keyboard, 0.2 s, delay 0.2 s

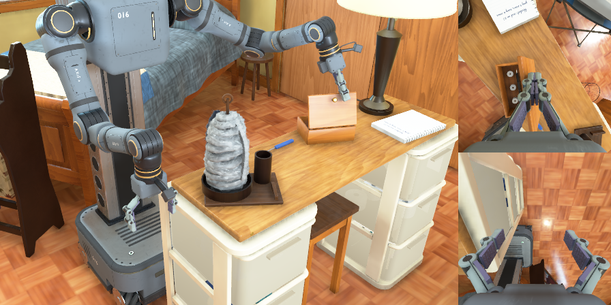R -191 766 956, 0 100 0, -78 0 -63, 106. L 383 601 1401, 41 90 -13, 8 -18 -98, 0. Camera 1462, 0 51 86, 100 -1 0

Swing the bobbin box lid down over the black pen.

L> a4 f20 w19 i3 j2
